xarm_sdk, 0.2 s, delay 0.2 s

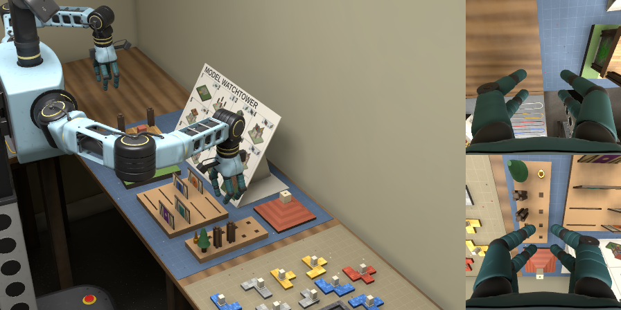R 465 -366 140, 0 1 -100, -15 99 1, 22, tips 19 -19 131, 19 19 131, -19 19 131, -19 -19 131. L 329 318 190, 0 0 -100, 5 -100 0, 50, tips 19 33 131, 19 -33 131, -19 -33 131, -19 33 131. Base. Camera -178 -1845 1305, 34 77 -54, 91 -41 0
right.set_servo_cartesian([465.4, -366.2, 140.0, 179.2, 0.1, -171.3])
right.set_gripper_position(166)
right.move_thumb(18.6, -19.1, 131.2)
right.move_index(18.6, 18.9, 131.2)
right.move_middle(-18.6, 19.0, 131.0)
right.move_ring(-18.6, -18.6, 131.2)
left.set_servo_cartesian([329.2, 318.3, 190.1, 179.9, 0.1, 2.8])
left.set_gripper_position(379)
left.move_thumb(18.6, 33.1, 131.0)
left.move_index(18.6, -33.0, 131.2)
left.move_middle(-18.6, -33.1, 131.0)
left.move_ring(-18.6, 33.0, 130.9)
base.move(0.0, 0.0, 0.0)

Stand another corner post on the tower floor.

right.set_servo_cartesian([470.0, -416.1, 107.9, 179.6, -0.1, -173.0])
right.set_gripper_position(167)
right.move_thumb(18.6, -18.9, 131.2)
right.move_index(18.6, 19.2, 131.3)
right.move_middle(-18.6, 19.3, 131.1)
right.move_ring(-18.6, -18.9, 131.3)
left.set_servo_cartesian([329.2, 318.1, 190.2, 180.0, 0.1, 2.8])
left.set_gripper_position(380)
left.move_thumb(18.6, 33.3, 131.7)
left.move_index(18.6, -32.5, 131.4)
left.move_middle(-18.6, -32.4, 131.1)
left.move_ring(-18.6, 32.5, 131.4)
base.move(0.0, -0.1, 0.0)
